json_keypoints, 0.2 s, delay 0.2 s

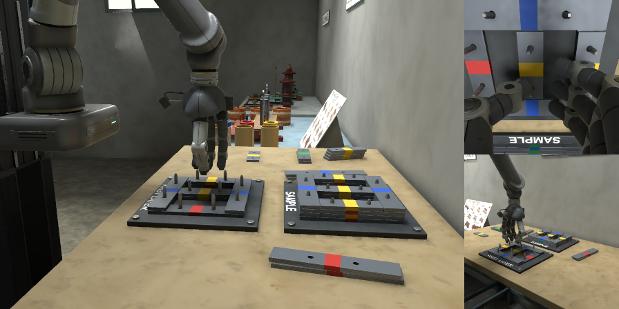R 456 -77 93, 1 0 -100, 4 100 0, 21, tips 0 -23 176, 30 21 178, 0 21 178, -30 21 178. Base. Camera 633 -977 334, -13 96 -24, 99 13 -1
{"arm": {"points": [455.2, -77.0, 212.7, 455.0, -97.9, 92.8, 456.7, -56.9, 92.7], "thumb": [0.0, -23.2, 175.8], "index": [30.3, 21.2, 177.9], "middle": [0.0, 21.2, 178.2], "ring": [-30.3, 20.9, 178.0]}, "base": [0.0, 0.0, 0.000]}

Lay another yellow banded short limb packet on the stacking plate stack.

{"arm": {"points": [472.0, 10.6, 214.4, 465.0, -8.6, 94.4, 480.0, 30.0, 94.5], "thumb": [0.0, -23.2, 176.0], "middle": [0.0, 21.1, 178.3], "ring": [-30.3, 21.3, 178.2]}}
